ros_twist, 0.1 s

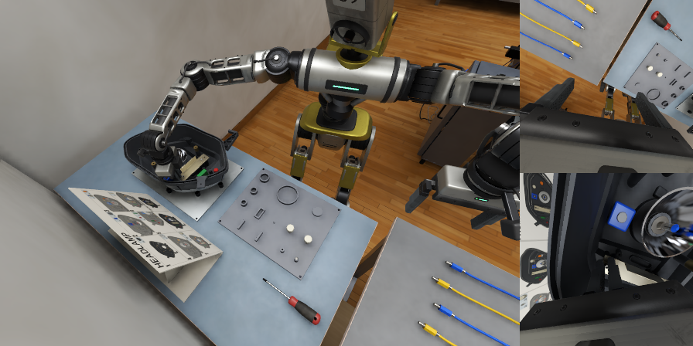R 403 -522 92, 0 0 -100, -95 -32 0, 8. L 459 240 366, 0 0 -100, 0 -100 0, 110. Base. Camera 763 -15 836, -52 -23 -82, -32 94 -7

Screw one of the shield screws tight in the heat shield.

right_twist: {linear: {x: 0.011, y: 0.001, z: 0.000}, angular: {x: 0.00, y: 0.04, z: 1.73}}
right_gripper: {position: 0.023}
left_twist: {linear: {x: 0.000, y: 0.000, z: 0.000}, angular: {x: 0.00, y: 0.00, z: 0.00}}
left_gripper: {position: 0.110}
cmd_vel: {linear: {x: 0.000, y: 0.000}, angular: {z: 0.00}}
